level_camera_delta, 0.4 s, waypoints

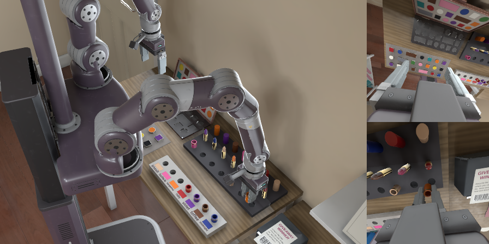R 208 1200 855, 0 100 0, 58 0 -81, 20. L -118 1006 1309, 0 100 0, 64 0 -77, 94. Base. Camera 1260, 0 71 71, 100 1 0

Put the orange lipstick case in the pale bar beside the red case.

R415489532500501501492 L499500501 B500500500
